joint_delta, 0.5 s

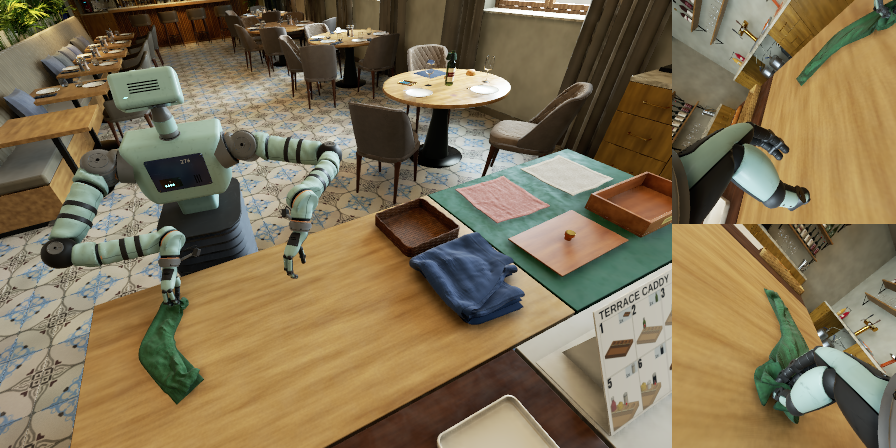R joints 66 35 -89 122 66 -129 166, 397 -76 13, 10 -3 -99, 95 -29 10, 0, tips 12 38 102, 18 48 105, 2 49 104. L joints 41 80 -33 108 96 -63 13, 512 330 152, 8 11 -99, -79 61 1, 48, tips 12 -9 105, 18 -70 105, 4 -70 105. Torso joints 242. Base. Camera 1218 313 853, -77 16 -62, 25 97 -6

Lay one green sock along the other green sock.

R515529543496552575426500t505527483i498477488m501491495 L462546517548494530540501t500500500i500499500m500500500 B500500500
